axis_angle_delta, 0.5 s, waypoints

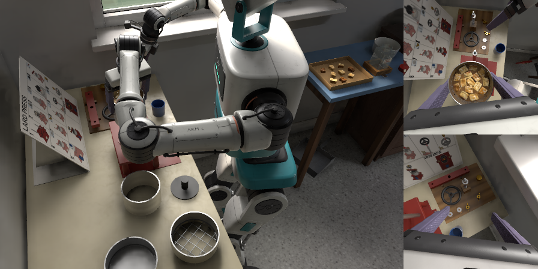R 420 -371 163, 32 -11 -94, -33 -94 0, 128. L 432 -81 243, 14 -23 -96, -85 -52 0, 110. Base. Camera 284 798 997, -8 -69 -72, -100 8 4

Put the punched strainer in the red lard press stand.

right position: 0.0 0.0 0.0
left position: 0.0 0.1 -8.3; rotation: 0.08 -0.02 -1.00 0.9; gripper: 9.5
base: 0.0 0.0 0.0
